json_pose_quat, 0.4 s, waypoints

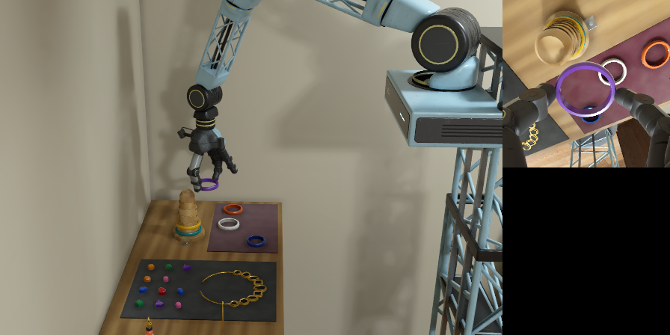R 669 -344 187, 0 -1 -100, -52 -86 1, 70, tips 0 -48 176, 30 103 172, 0 45 178, -30 109 170. Camera 472 1618 1059, 3 -92 -39, -100 -3 0
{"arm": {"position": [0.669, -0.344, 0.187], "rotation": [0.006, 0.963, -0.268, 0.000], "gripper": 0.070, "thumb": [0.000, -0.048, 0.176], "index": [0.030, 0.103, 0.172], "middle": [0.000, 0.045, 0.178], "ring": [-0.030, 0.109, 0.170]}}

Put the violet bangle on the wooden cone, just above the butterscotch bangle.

{"arm": {"position": [0.730, -0.329, 0.186], "rotation": [0.006, 0.973, -0.231, -0.001], "gripper": 0.055, "thumb": [0.000, -0.043, 0.176], "index": [0.030, 0.103, 0.173], "middle": [0.000, 0.038, 0.178], "ring": [-0.030, 0.113, 0.166]}}
